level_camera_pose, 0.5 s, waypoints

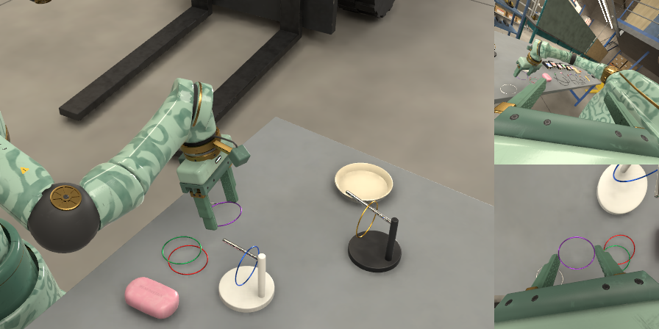R -53 847 902, 21 97 -11, -44 0 -90, 67. L -278 574 1221, 3 7 -100, -92 -38 -6, 110. Camera 1746, -1 64 77, 100 1 0
R487712476521597489456500410067 L431643555503507400408462494110

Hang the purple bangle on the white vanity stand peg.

R481703462562569464451499413064 L430643555
